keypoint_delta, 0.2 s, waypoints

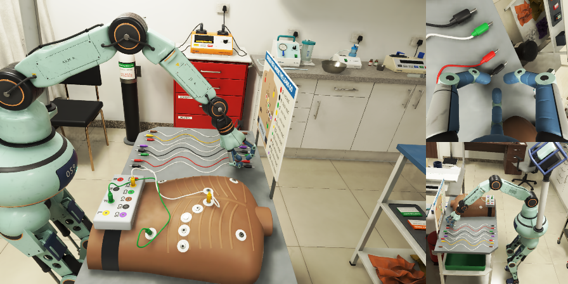R 155 600 894, 50 87 0, 44 -25 -86, 25, tips 0 -21 133, 18 10 133, -18 10 133. Base. Camera 631, 3 50 86, 100 -6 0

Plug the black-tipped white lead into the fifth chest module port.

R507506503498502503502500495t500500500i500500500m500500500 B500500500
